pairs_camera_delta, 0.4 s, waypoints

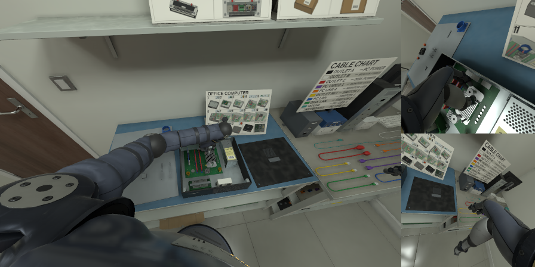R 513 147 338, 0 65 76, 37 -71 60, 96, tips 15 -12 123, 21 106 124, 4 106 125, -13 107 122, -28 104 102. L 49 93 790, 18 68 71, 93 12 -35, 23, tips 16 -28 124, 24 -66 125, 6 -66 125, -10 -42 62, -22 -40 56. Base. Camera 727, 0 -65 -76

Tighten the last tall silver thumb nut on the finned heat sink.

R: position x=+1 y=+0 z=+0 | L: position x=+1 y=+0 z=+0 rotation rx=+0.0 ry=-0.9 rz=-1.0 grip=-11 thumb thumb_x=-1 thumb_y=-7 thumb_z=+0 index index_x=+0 index_y=+4 index_z=+1 middle middle_x=+0 middle_y=+6 middle_z=+0 ring ring_x=+0 ring_y=+1 ring_z=+4 little little_x=+1 little_y=+1 little_z=+3 | base forward=+0 left=+0 turn_left=+0.0
